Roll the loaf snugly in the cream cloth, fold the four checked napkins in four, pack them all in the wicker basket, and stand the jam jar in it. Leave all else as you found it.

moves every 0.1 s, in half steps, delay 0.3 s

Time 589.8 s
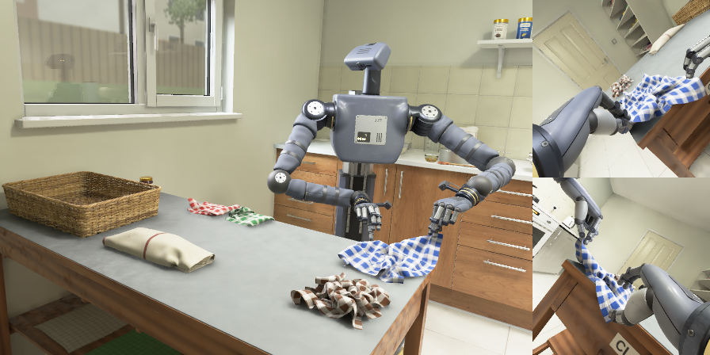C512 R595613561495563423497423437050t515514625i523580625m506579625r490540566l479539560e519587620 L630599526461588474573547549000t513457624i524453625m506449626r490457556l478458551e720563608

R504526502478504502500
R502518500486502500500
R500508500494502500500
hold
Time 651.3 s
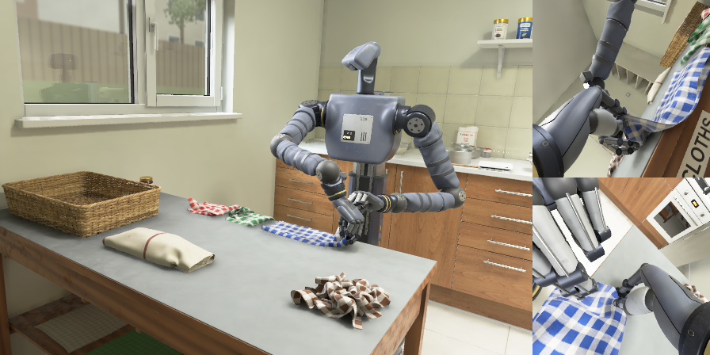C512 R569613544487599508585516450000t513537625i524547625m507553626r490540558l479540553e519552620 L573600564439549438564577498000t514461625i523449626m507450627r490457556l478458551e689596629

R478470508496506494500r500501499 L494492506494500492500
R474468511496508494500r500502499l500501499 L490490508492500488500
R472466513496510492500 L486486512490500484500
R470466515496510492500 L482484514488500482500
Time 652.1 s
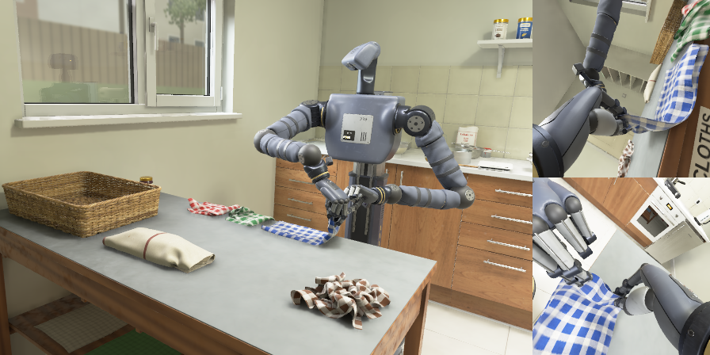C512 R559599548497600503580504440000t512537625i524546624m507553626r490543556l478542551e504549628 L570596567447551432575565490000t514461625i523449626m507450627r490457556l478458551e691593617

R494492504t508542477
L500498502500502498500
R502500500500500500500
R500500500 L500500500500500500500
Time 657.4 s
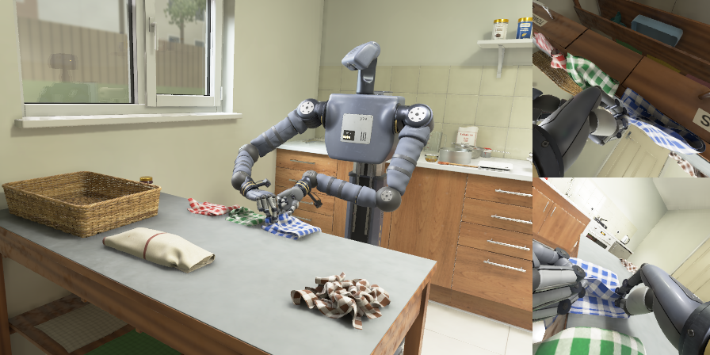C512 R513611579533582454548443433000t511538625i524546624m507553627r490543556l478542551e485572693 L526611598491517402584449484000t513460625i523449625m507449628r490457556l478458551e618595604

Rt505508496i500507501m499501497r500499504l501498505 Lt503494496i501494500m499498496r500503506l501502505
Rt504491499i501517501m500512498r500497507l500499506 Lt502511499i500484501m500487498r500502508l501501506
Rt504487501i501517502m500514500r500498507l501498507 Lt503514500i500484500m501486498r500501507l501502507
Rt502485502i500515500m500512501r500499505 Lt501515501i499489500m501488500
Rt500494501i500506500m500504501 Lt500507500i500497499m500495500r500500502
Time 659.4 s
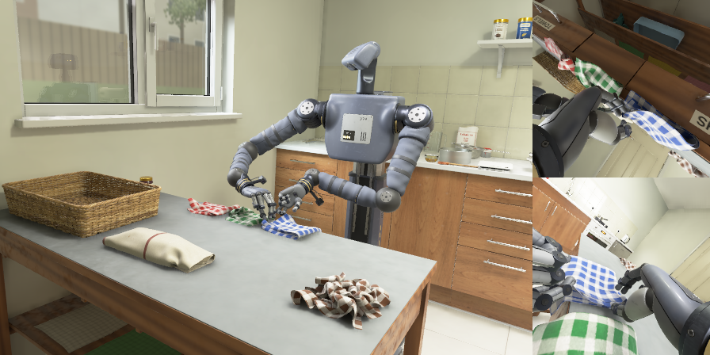C512 R508609583532583455548445432024t515527625i523566625m506567625r490540566l479539559e484570697 L529610604491517402586451483024t515473624i524433625m506434625r490459566l479461560e619596607

R484480514504504504500e484470514 L512496518506500510500
R486484512504504502500 L510496516506500508500
R492488508 L508498512504500506500
R496494504502500502500 L504500506502500504500
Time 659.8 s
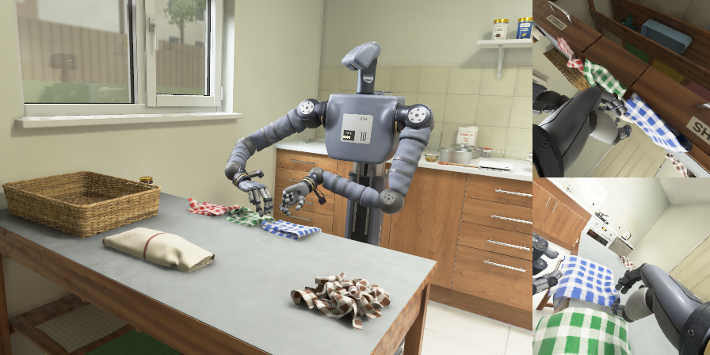C512 R504606587529586457548448429024t515527625i523566625m506567625r490540566l479539559e481565700 L532609608489521403589459481024t515473624i524433625m506434625r490459566l479461560e622598608

R498498502500500502500
R500500500
hold
hold
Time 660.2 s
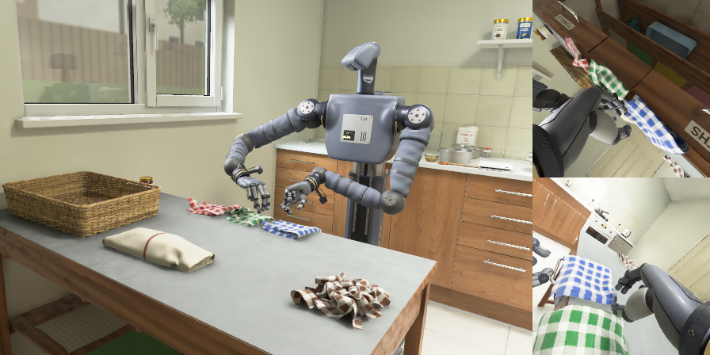C512 R502604588527587459548451428024t515527625i523566625m506567625r490540566l479539559e479561702 L533609610488523404591463480024t515473624i524433625m506434625r490459566l479461560e624599609

R502496498502502500500t500496500i500504500m500504500 L506494492504498506500t500505500i500495500m500495500
R504492498502506500500t500490500i500510500m500510500 L514490486510496512500t500510500i500490500m500490500
R506490496502510502500t500491500m500509500 L522486478514492516500
R508488494504512502500 L525482471516490520500
R508484494504514502500 L527480467519490524500e538502477
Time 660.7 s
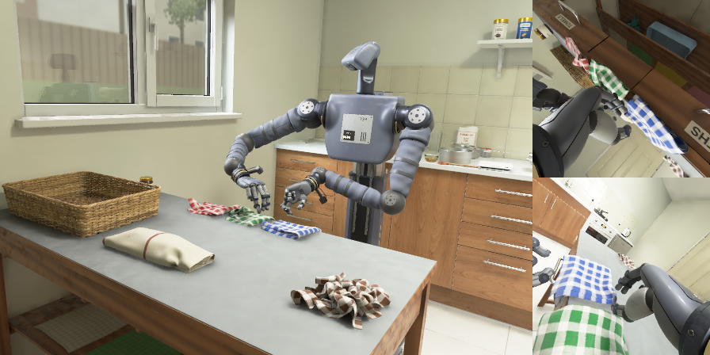C512 R502603588527587459548451427026t515526625i523567625m506568625r490540566l479539559e479561702 L533609610488524404591464480026t515474624i524432625m507433625r490459566l479461560e625599608

R508484494502514500500 L527480467521490526500
R508486494502514500500 L527480467519490524500
R508486494504512502500 L527480467519490524500
R508484494504512502500 L527480467519490524500
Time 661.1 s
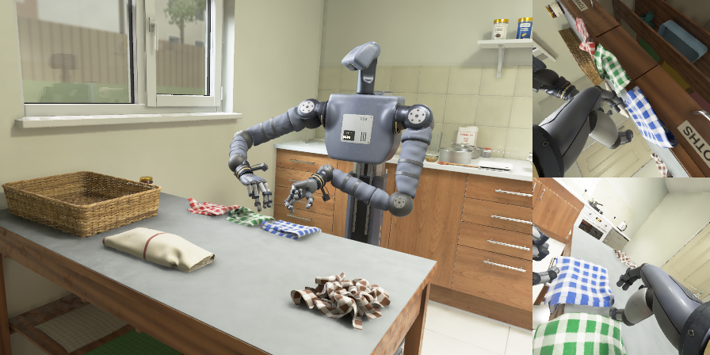C512 R503601587523588459543453423043t515518625i523576625m506576625r490540566l479539559e477557702 L537606605490533406596477482043t515482624i524424625m507424625r490459566l479461560e632600605

R508486494504514502500 L527480467519490524500
R508486494504514500500e490474496 L527480467519490524500
R508484494502514500500e494482492 L527480467519490524500
R508484494502512502500e498494496 L529482467521490524500
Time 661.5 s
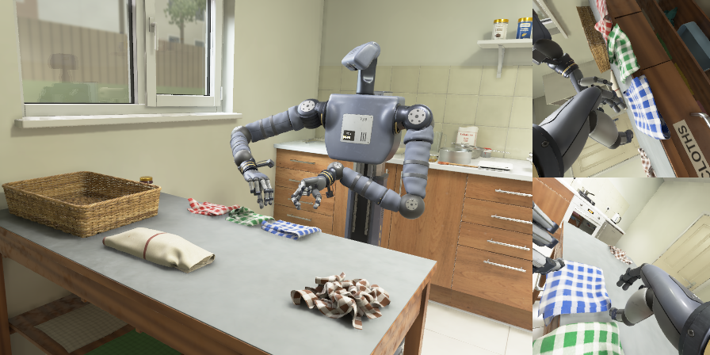C512 R505598586518589459534455418044t515517625i523576625m506576625r490540566l479539559e475553702 L544602597489546412599500488044t515483624i524424625m507424625r490459566l479461560e641600602

R508486494504512502500e500504496 L529482467521490524500
R510486494504514500500e502510496 L529480467519490524500
R508486494502514500500 L527480467519490524500
R508488492504514502500 L523482463518490520500
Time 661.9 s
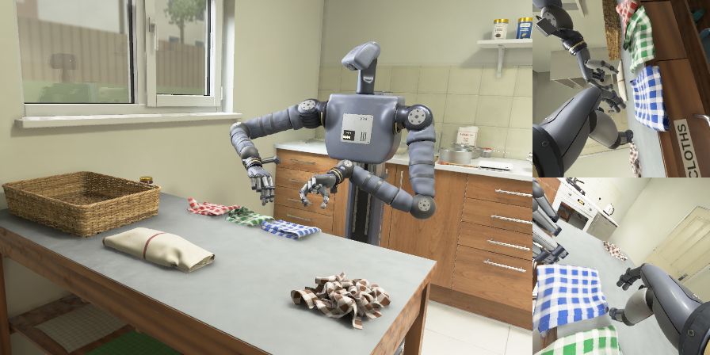C512 R506595585513590459526457414044t515517625i523576625m506576625r490540566l479539559e474549701 L550598591486557419598519497044t515483624i524424625m507424625r490459566l479461560e650600600

R512488492504514502500 L519486460520492516500
R514494490504516500500 L515490452522492512500e521484476
R516496490502516500500 L511492446524492507500
R518496488502516500500 L507492446524492505500
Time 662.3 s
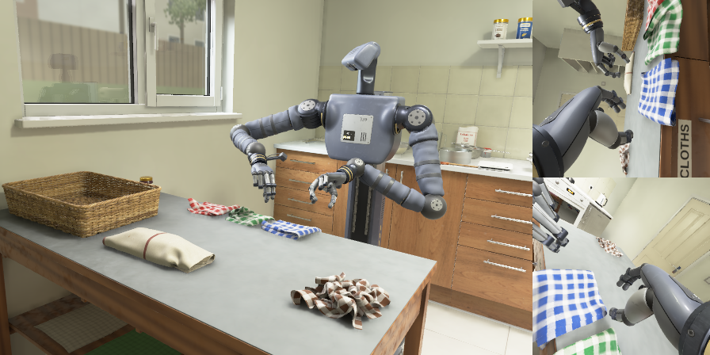C512 R508592583508591460518460410044t515517625i523576625m506576625r490540566l479539559e475552700 L556594584482566427593535508044t515483624i524424625m507424625r490459566l479461560e659599599

R516496490504514500500 L507492446522492506500
R516498490504514500500 L509492446522492508500
R518496490504516500500 L509492446524492507500
R518496488504516500500 L509492446524494505500
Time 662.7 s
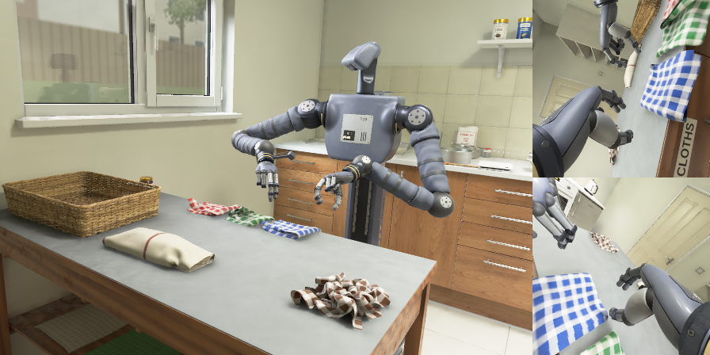C512 R511591581504592462507461408044t515517625i523576625m506576625r490540566l479539559e477558696 L558593573481576438590538520044t515483624i524424625m507424625r490459566l479461560e662595593

R518498488504514500500 L509492446522494506500
R518498490504514500500 L509492444522492508500
R516496490504516500500 L509494446524492507500
R516496490502516502500 L509492446524492505500
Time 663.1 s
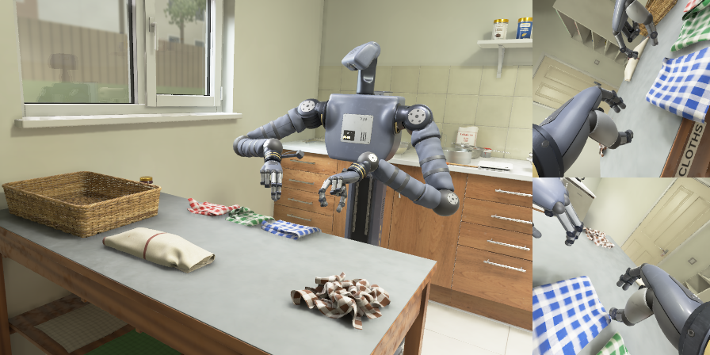C512 R514590579500593464496464407044t515517625i523576625m506576625r490540566l479539559e479563690 L560591562480585452587538531044t515483624i524424625m507424625r490459566l479461560e664592588

R518496490502514502500 L511492446524492505500
R518498490504514500500 L509492446522492508500e507478474
R516496490504514500500 L509494448522494508500e505478476
R514498492504512500500 L507494456518494506500
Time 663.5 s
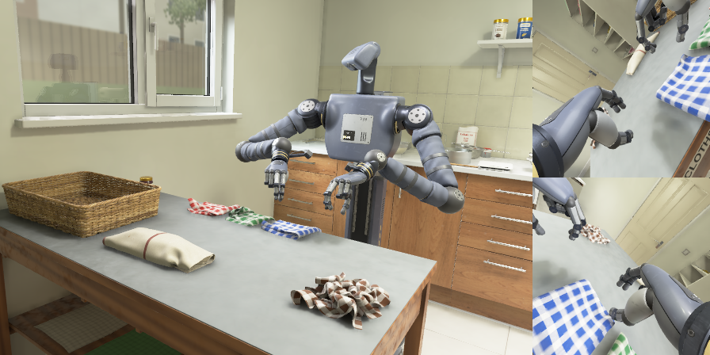C512 R518589576496594467486466407044t515517625i523576625m506576625r490540566l479539559e483568684 L561590551478592466583536543044t515483624i524424625m507424625r490459566l479461560e665588583

R510498494502508500500 L505496468512496504500
R504498496 L502498484506498502500
R502498500500502500500
hold
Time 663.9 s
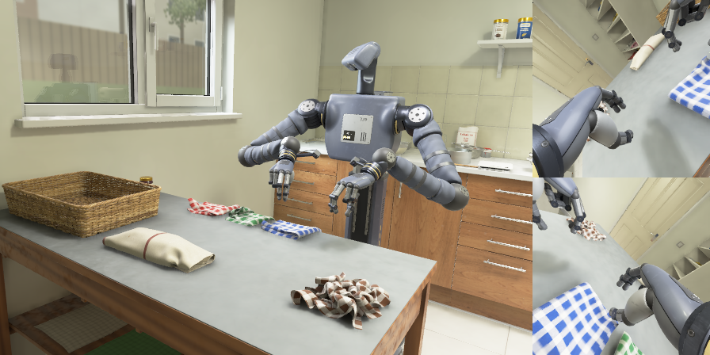C512 R521589574493595470476469408044t515517625i523576625m506576625r490540566l479539559e486572676 L563589540475595480579532552044t515483624i524424625m507424625r490459566l479461560e666584579

hold
hold
B500500505
B500500514
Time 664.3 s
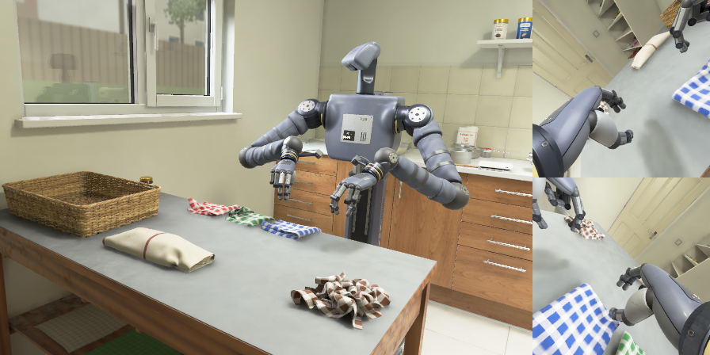C512 R522589574492595470474469408044t515517625i523576625m506576625r490540566l479539559e487573675 L563589538474595483578531554044t515483624i524424625m507424625r490459566l479461560e666583578

B500500526
R502500498 L504500500 B500500536
B500500545
R502500498 L504500500 B500500553
B500500560
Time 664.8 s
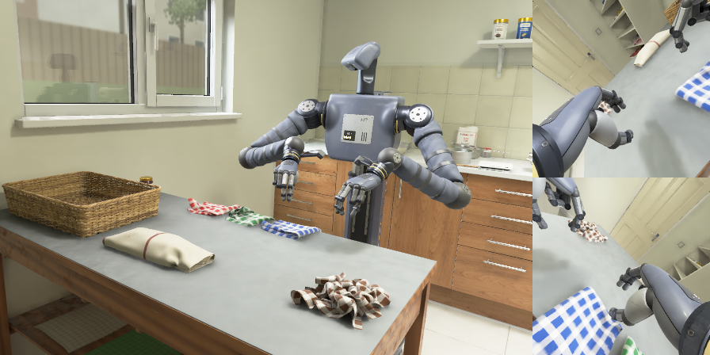C512 R525589571493595470478469407044t515517625i523576625m506576625r490540566l479539559e487573670 L568589537475595482576531557044t515483624i524424625m507424625r490459566l479461560e670583580

R502500500 B500500567
L502500500 B500500572
B500500577
R502498500 B500500579
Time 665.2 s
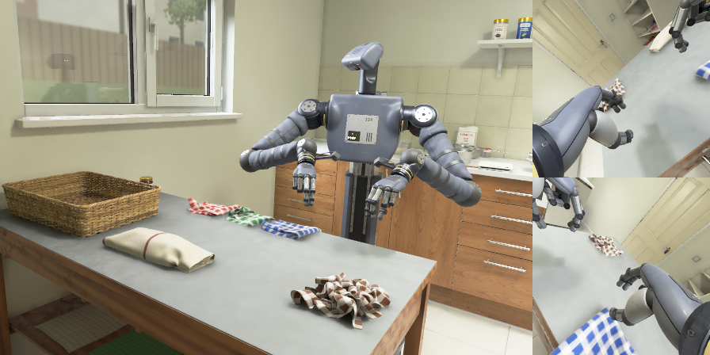C512 R543589559498595469492469405044t515517625i523576625m506576625r490540566l479539559e490573651 L591589532478595478567531568044t515483624i524424625m507424625r490459566l479461560e684583591

L502498500 B500500581
B500500581
B500500580
B500500577
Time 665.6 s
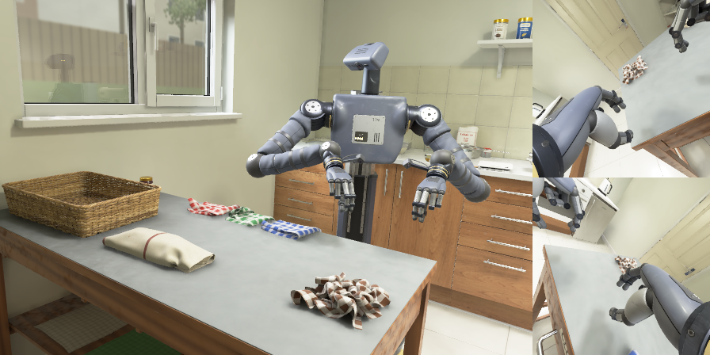C512 R571589547505595470514469406044t515517625i523576625m506576625r490540566l479539559e499573625 L624589532484595474550531581044t515483624i524424625m507424625r490459566l479461560e702583610

B500500573
L498500500 B500500567
B500500561
R498500500 B500500553
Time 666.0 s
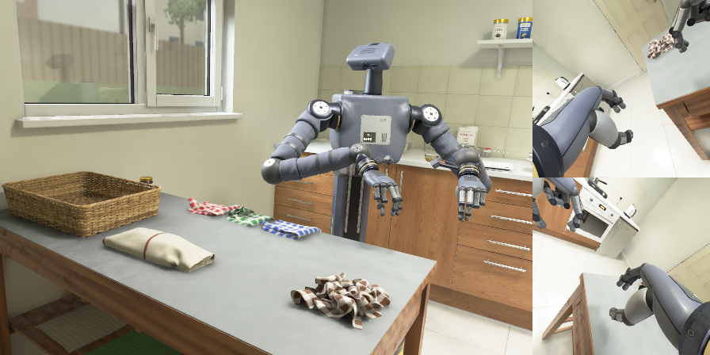C512 R603589541512595472536469412044t515517625i523576625m506576625r490540566l479539559e514573600 L659589539490595471529531591044t515483624i524424625m507424625r490459566l479461560e715583634

B500500545
L498500500 B500500536
R498500500 B500500526
B500500516
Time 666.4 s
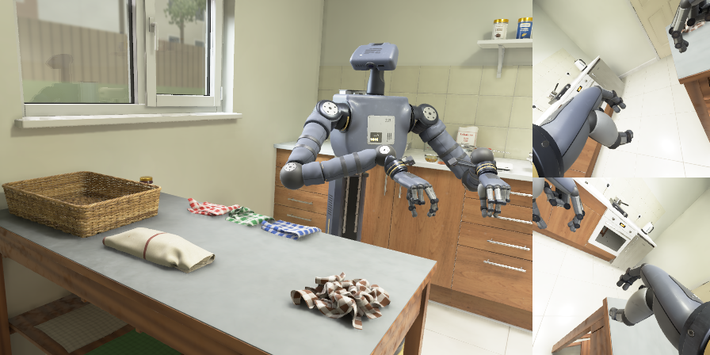C512 R629589543517595474552469420044t515517625i523576625m506576625r490540566l479539559e530573583 L683589551496595469511531594044t515483624i524424625m507424625r490459566l479461560e721583654

R496500500 L496500498 B501500506
B508500501
B521500499
B535500499
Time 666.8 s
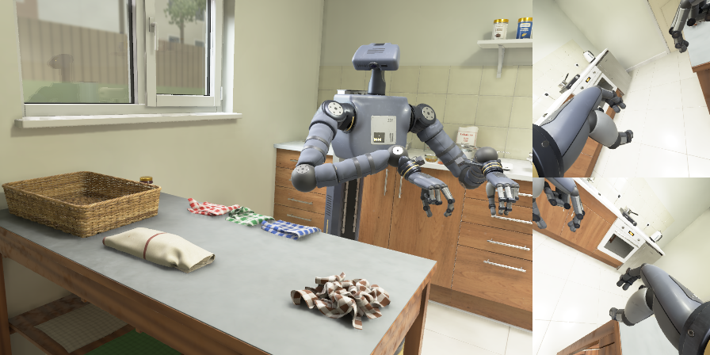C512 R640589545519595476558469425044t515517625i523576625m506576625r490540566l479539559e538573577 L693589557499595469503531595044t515483624i524424625m507424625r490459566l479461560e722583664

B546500500
B555500500
B560500500
B562500500
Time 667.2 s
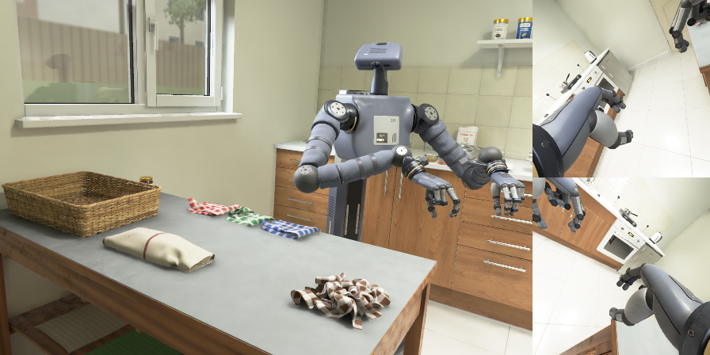C512 R642588538519595475558469425044t515517625i523576625m506576625r490540566l479539559e541573570 L696588551499595469503531595044t515483624i524424625m507424625r490459566l479461560e725583656

B560500500
B555500500
B546500500
L498496504 B535500501
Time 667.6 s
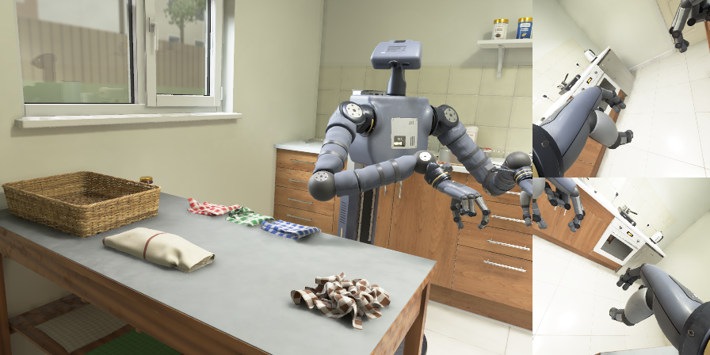C512 R651589517519595476558469425044t515517625i523576625m506576625r490540566l479539559e551573547 L705589530499595469503531595044t515483624i524424625m507424625r490459566l479461560e735583633

B522500501
B508500499
B501500493
B499500483
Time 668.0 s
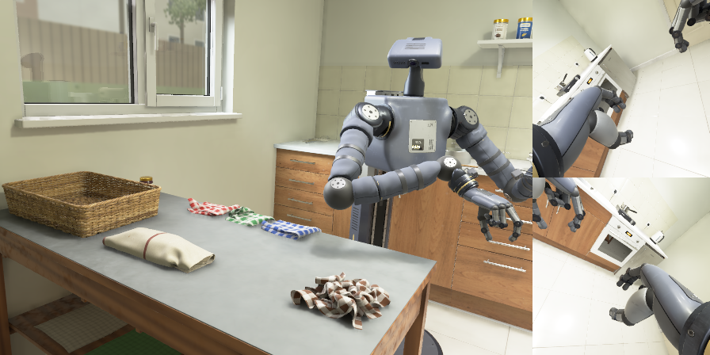C512 R661589495519595476559470425044t515517625i523576625m506576625r490540566l479539559e559573528 L715589507499595469503531595044t515483624i524424625m507424625r490459566l479461560e743583614

B500500472
R498502496 B500500461
L498502496 B500500451
R496500500 B500500442
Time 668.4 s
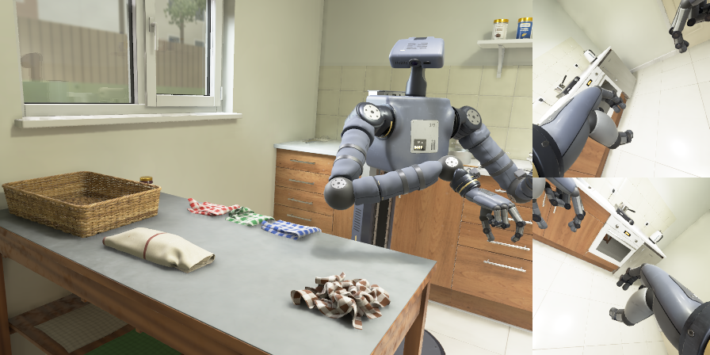C512 R659588493518595475557469424044t515517625i523576625m506576625r490540566l479539559e558573527 L713588505498595469505531595044t515483624i524424625m507424625r490459566l479461560e744583610

B500500435
L498498500 B500500429
B500500425
L498500500 B500500422
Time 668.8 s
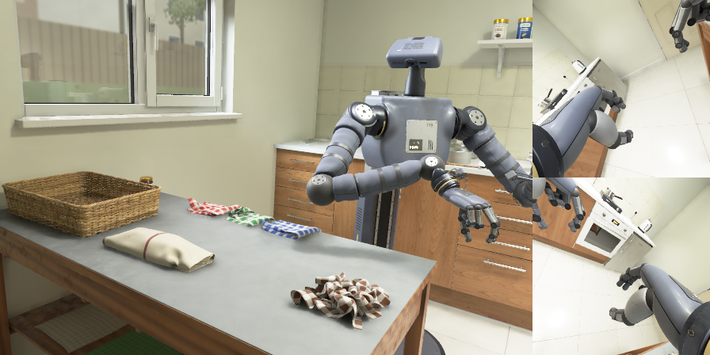C512 R643589490515595474548469418044t515517625i523576625m506576625r490540566l479539559e544573539 L698589495494595470516531594044t515483624i524424625m507424625r490459566l479461560e740584594

B500500420
R498498502 B500500420
B500500423
R500500500 B500500427
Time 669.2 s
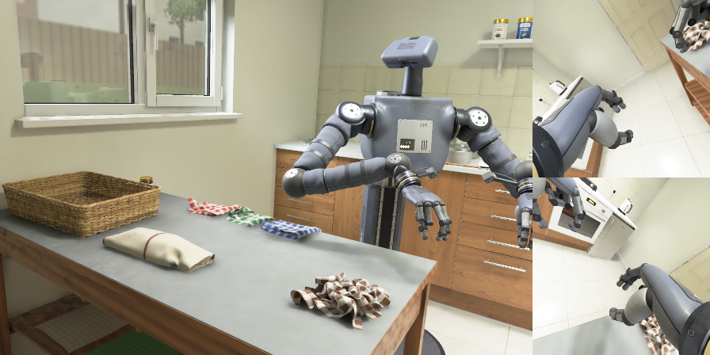C512 R610589492509595471526469408044t515517625i523576625m506576625r490540566l479539559e527573560 L664589483487595472539531587044t515483624i524424625m507424625r490459566l479461560e731584571

B500500431
B500500438
B500500446
R502500500 L502500500 B500500456
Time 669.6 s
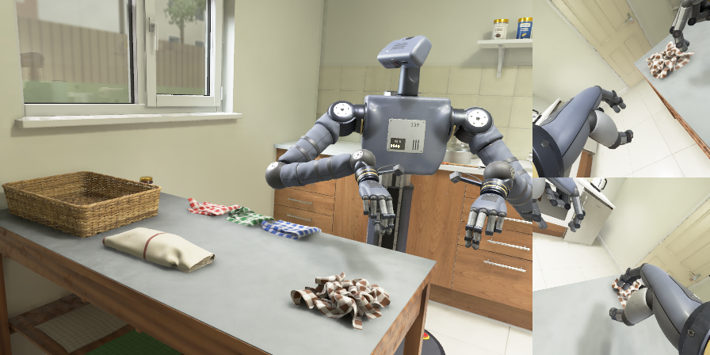C512 R579589500502595469504469405044t515517625i523576625m506576625r490540566l479539559e515573586 L630589479481595475558531576044t515483624i524424625m507424625r490459566l479461560e715584549

B500500465
B500500476
R502498498 L504500500 B500500487
R504498498
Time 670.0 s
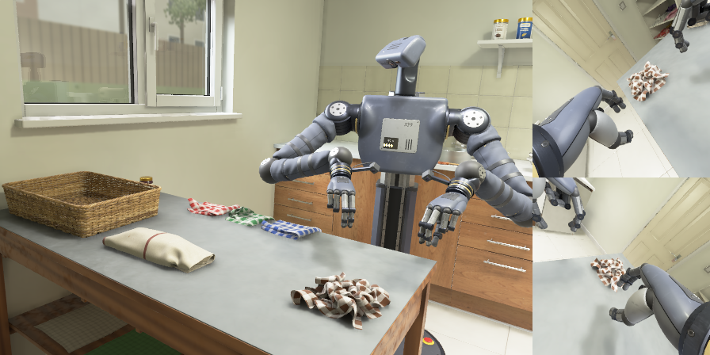C512 R559589511497595469488469406044t515517625i523576625m506576625r490540566l479539559e510573606 L606589482477595479569531565044t515483624i524424625m507424625r490459566l479461560e701584536

hold
hold
hold
hold
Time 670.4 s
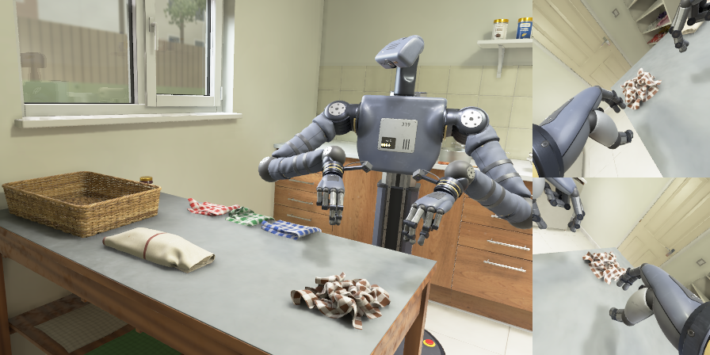C512 R554589514495595470484469406044t515517625i523576625m506576625r490540566l479539559e509573611 L599589483476595480573531562044t515483624i524424625m507424625r490459566l479461560e697583533

R494506494498498500500t500505500i500496500m500495500 L498506494498502502500t500495500i500505500m500505500
R490512488494494500500 L496512488496504506500
R484520480490492500500t500502500i500499500m500499500 L492520482494504508500t500499500i500501500m500501500
R479526476486490500500t501508499i500498500m500498499r500500499 L489524476492506510500t500491499i500504499m500504499r500500499l500500499
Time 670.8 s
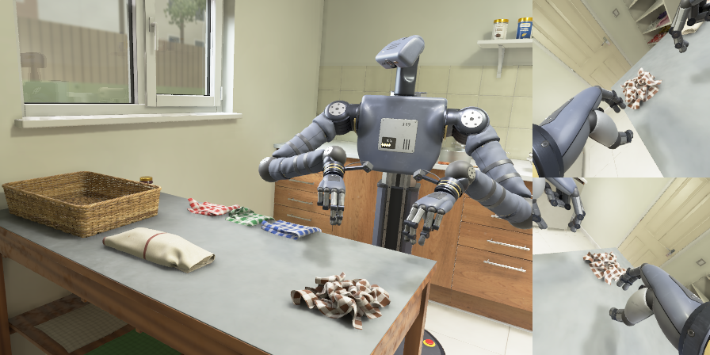C512 R554589514495595470484469406044t515517625i523576625m506576625r490540566l479539559e510573611 L600589483476595480572531562044t515483624i524424625m507424625r490459566l479461560e698583533

R475530475486488500500t500501500m500499500r500501500 L487528474492508510500t500499500i500501500m500501500r500501501l501500500
R475530473486488500500t500505499m500497499 L487530474492508512500t500494499i500504499m500504499r500501500l500500499
R475528471484488500500t500497500m500500501r500500501 L489530474492508512500t500503501i500499501m500499501r500500501l500500501
R475528471484488500500 L489528474490508512500
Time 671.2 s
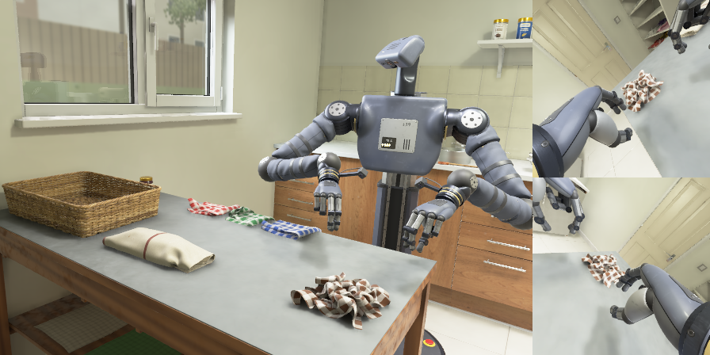C512 R551592510497593463489463408035t515522624i523573625m506573625r490540566l479539559e509573615 L598593479470593477573537558035t515478624i524428625m507428625r490459565l479461559e699585535

R475528473486490500500m500501500 L487526472490508512500
R475530475486490500500 L487528474492508512500
R475530473486488500500 L487528474492508512500
R477528472486488500500 L489528474492506510500
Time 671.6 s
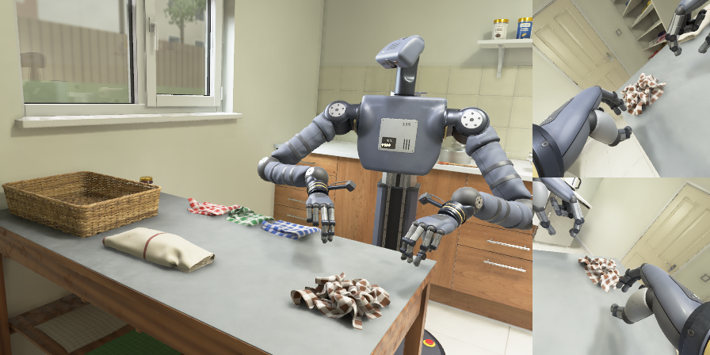C512 R546598503500588453498453412033t515523624i523571625m506572626r490540566l479539559e508574618 L595599473461588474572547551033t515476624i524429626m507429625r490460566l479461560e699585536

R482522478488490500500 L492522478494504508500
R488516484492494500500 L494514484494504506500
R494506492 L498508494
R498500498498500500500 L500502498
